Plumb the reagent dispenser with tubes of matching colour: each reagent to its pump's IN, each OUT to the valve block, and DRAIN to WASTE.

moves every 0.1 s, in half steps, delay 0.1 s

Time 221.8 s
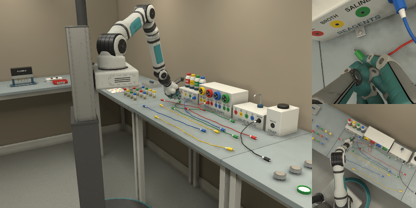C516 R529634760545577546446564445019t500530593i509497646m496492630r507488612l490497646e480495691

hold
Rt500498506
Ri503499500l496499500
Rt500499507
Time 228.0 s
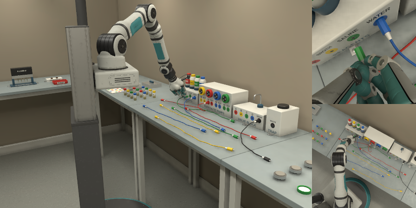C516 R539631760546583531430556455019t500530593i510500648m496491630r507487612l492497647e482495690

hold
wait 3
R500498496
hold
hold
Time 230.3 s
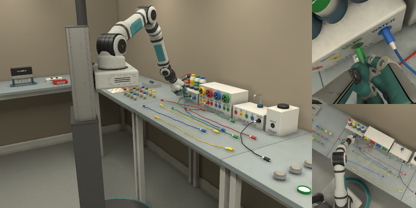C516 R542631762553578533436563456019t500530594i510501647m496492630r507487612l491499647e482497691

R503498498503502493500
R506498499509502483500
R506500499515500475500
R505498501518500471500
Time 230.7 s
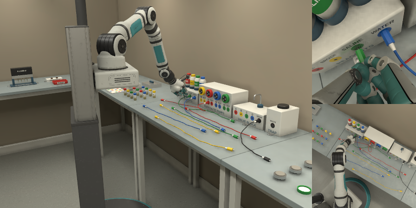C516 R543631762562568538444573461019t500530593i508501647m496492630r507488612l491503647e481499692

R505498504515500475500
hold
Rt500498506
hold
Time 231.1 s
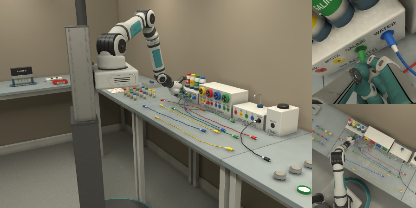C516 R543631762567561541450579464019t500530594i508500646m496492630r507487612l491503647e480502694

Rt500498506
R509496499503500493500t500498506m491491484r506495483
R511496498510500482500
R512496500513502478500m491491484l504494499
R516494504509502483500i498499499m491492484r505496483l504492500
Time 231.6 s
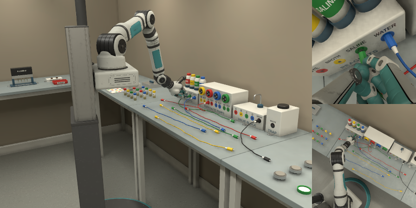C516 R543631762572553544458585468020t500530592i506497646m496491628r507487611l492506645e479505696

R517492506i500502500l500490502
R509496499502500496500i498500499l501497500
R501496497m491492484
hold
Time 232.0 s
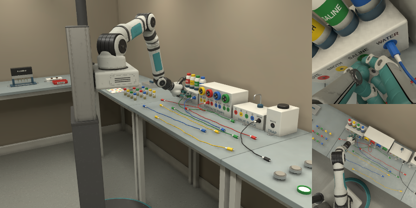C516 R546630763575549545461587470021t500531592i506498646m496490627r507487610l492498647e480507696

Rl502501499
hold
R498498497m491492484
R491496493497502502500
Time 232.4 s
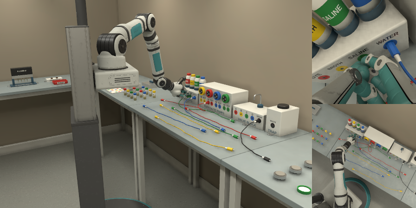C516 R546630763575549545461587470021t500531591i506497646m496490627r507487610l492498647e480507696

R482492490494502506500
R479490489491504512500
R482494490486508520500
R483496491485508525500
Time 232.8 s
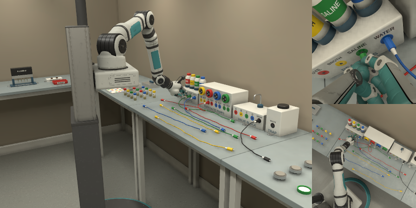C516 R542629761570560538451580465021t500531592i506497646m496490627r507487609l492498647e478502695

R483496491489508528500
R485496490492506526500r505496484
R486498492495504524500
R490496494497502518500
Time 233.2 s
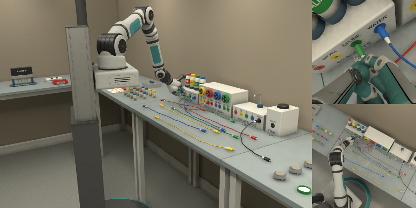C516 R539630760559574532436567463021t500531592i506497646m496490627r507487609l492498647e478496692

R492496495498502513500
hold
R498498497499500503500
hold
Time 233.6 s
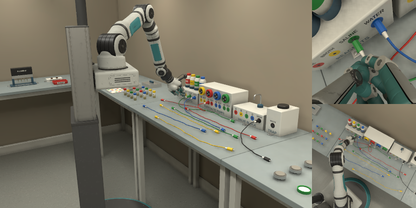C516 R538630760556577531433564463021t500531592i506497646m496490627r507487609l492498647e479495692

hold
Ri508498501l493497501
Ri510498501l492497500
Ri509498501
Ri505499500
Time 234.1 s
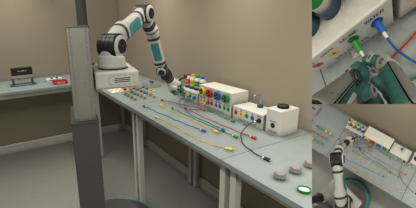C516 R538630759556577531433564463021t500531592i512496647m496490627r507487609l488496647e479495692

hold
hold
hold
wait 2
R507506500t500497507m494497493r504498493
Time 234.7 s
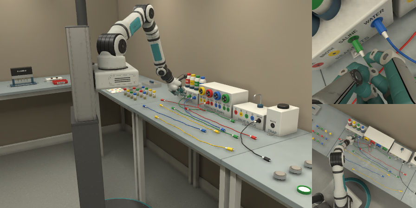C516 R538630759556577531433564463021t500531592i515495646m496490627r507487609l485495647e479495692

R516512504499500498500t500497508
R520514507m495497493
R517512506499500498500m495497494r503498493
R509506504
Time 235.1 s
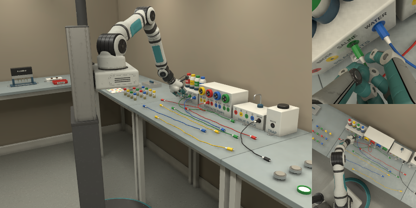C516 R542633761557576530433564462020t500531592i515495646m496491628r507488610l485495647e481499693

Rt500497507r503498494
Rt500497506
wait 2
Rt500497507
Rt500498508i497501500l504501500
Rt500498508
